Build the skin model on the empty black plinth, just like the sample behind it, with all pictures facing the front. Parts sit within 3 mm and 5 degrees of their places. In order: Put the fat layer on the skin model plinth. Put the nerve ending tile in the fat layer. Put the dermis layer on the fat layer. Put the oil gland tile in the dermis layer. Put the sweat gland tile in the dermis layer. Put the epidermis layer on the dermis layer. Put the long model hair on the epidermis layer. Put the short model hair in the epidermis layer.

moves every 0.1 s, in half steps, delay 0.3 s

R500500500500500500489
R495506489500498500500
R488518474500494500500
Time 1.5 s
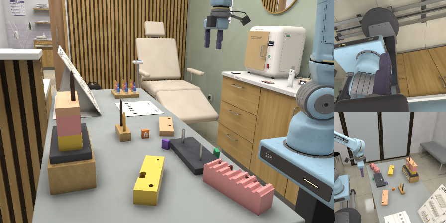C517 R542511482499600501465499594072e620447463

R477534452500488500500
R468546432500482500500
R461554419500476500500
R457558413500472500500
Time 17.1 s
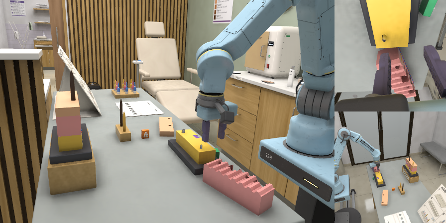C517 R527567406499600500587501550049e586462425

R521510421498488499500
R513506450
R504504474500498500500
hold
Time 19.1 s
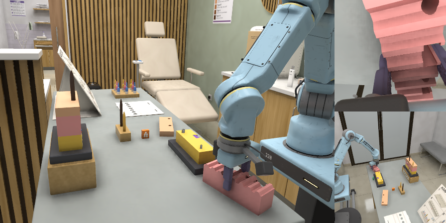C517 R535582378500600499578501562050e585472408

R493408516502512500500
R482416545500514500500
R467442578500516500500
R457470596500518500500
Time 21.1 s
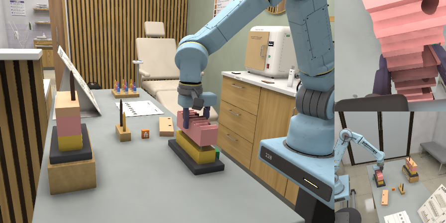C517 R514564425499600500594501535050e580463431

R500510500
R500512500
R500512500
R500508502
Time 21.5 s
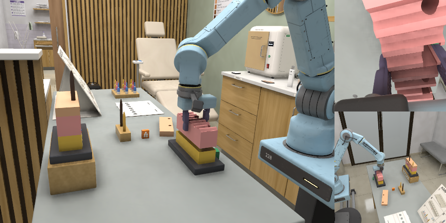C517 R514566425499600499594501535050e579464431

hold
hold
hold
R500502500500500500510
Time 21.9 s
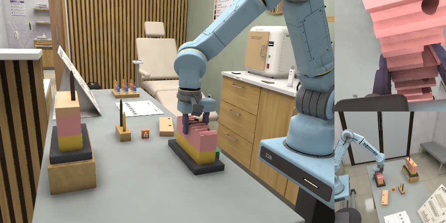C517 R514568425499600499594501535050e578464430

R500502500500500500507
hold
hold
hold
R496500499
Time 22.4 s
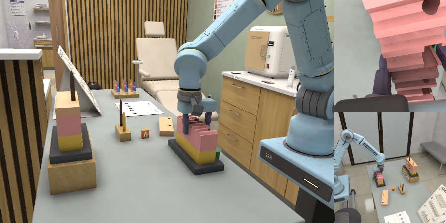C517 R514568425499600499594501535057e577464430

R495486497
R498464499
R499434502
R492410508
R469428528
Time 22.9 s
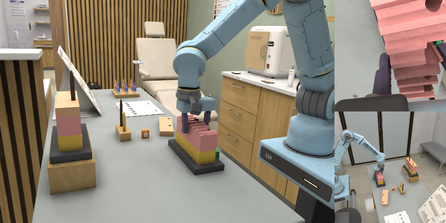C517 R514566424499600499594501535057e578464430

R437478558
R416518579500500500479
R411532584
R413536584
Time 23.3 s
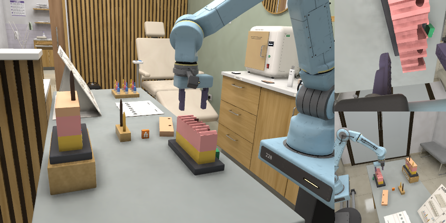C517 R509550429499600499594501535057e582460434

R414546582502502500500
R425560573
R441574557
R460574538
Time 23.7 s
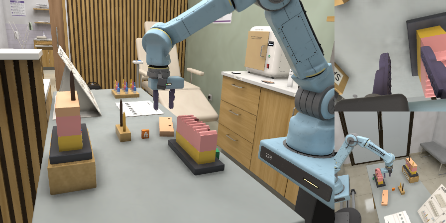C517 R490557447499600499594501535036e566469439

R478564520
R493542506
hold
R500504500
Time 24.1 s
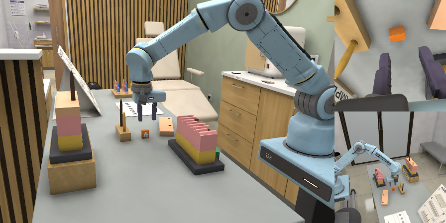C517 R478572458500600500594500534036e550482444

hold
hold
R500510500
R500522500
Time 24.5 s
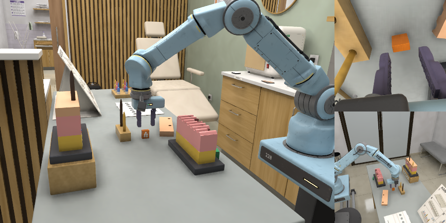C517 R478576459500600500594501534036e548485444

R502524500500502500500
R502518500
R502510501
R502504501500500500484
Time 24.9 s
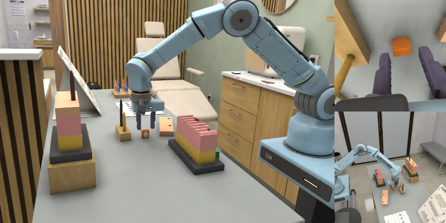C517 R478579459500600500594501534036e547486444

R504500501
R502500500
hold
R500500500500500500493
